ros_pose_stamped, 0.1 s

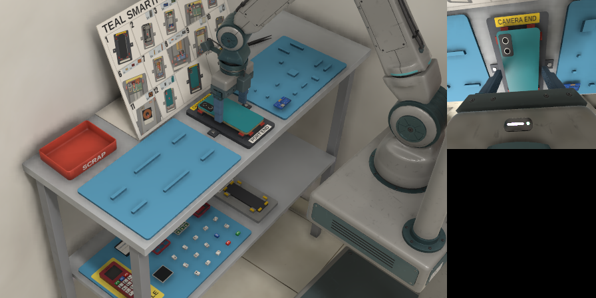R 487 126 43, -1 0 -100, 7 -100 -1, 86. Base. Camera -347 1124 1134, 47 -55 -69, -74 -67 4
pose: {position: {x: 0.4875, y: 0.1260, z: 0.0428}, orientation: {x: -0.999, y: -0.035, z: 0.004, w: 0.002}}
gripper: {position: 0.0860}
base: {forward: 0.0000, left: 0.0000, turn_left: 0.000}

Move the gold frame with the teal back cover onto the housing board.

pose: {position: {x: 0.4881, y: 0.1253, z: 0.0367}, orientation: {x: -0.999, y: -0.035, z: 0.003, w: 0.002}}
base: {forward: -0.0002, left: 0.0000, turn_left: 0.000}
